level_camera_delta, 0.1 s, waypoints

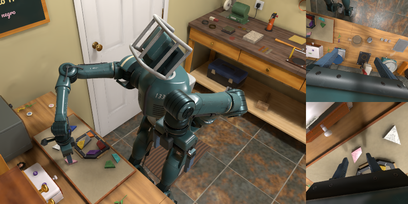R -376 1092 764, 0 100 0, -46 0 89, 55. L 82 645 463, 0 100 0, 72 0 -70, 110. Base. Camera 1161, 3 68 73, 100 -4 0

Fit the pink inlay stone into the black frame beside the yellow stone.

R500504500500501501500 L499500500 B500500500
